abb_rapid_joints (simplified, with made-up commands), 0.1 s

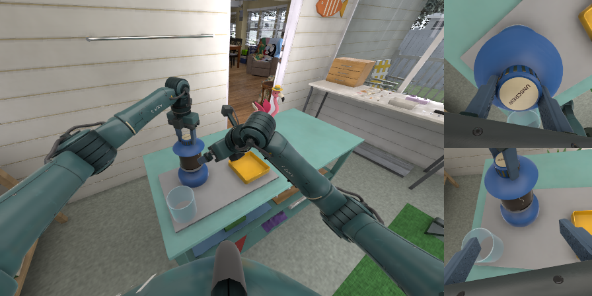R joints 50 13 -46 113 -141 89 21, 483 36 284, 49 48 -73, 70 -71 1, 110. L joints 79 17 -62 54 -113 103 12, 605 163 242, -1 0 -100, -33 -94 0, 54. Torso joints 465. Base. Camera 114 3 604, 77 2 -63, 3 -100 0
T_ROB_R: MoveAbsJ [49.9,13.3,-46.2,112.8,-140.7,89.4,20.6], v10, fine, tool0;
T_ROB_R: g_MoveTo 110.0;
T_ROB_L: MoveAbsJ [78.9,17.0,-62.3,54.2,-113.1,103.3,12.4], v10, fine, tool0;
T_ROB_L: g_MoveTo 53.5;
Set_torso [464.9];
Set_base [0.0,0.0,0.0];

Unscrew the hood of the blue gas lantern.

T_ROB_R: MoveAbsJ [49.9,13.4,-46.2,112.7,-140.6,89.3,20.4], v10, fine, tool0;
T_ROB_L: MoveAbsJ [77.8,15.9,-59.8,54.0,-116.4,103.7,41.1], v100, fine, tool0;
T_ROB_L: g_MoveTo 44.1;
Set_base [0.2,0.0,0.0];
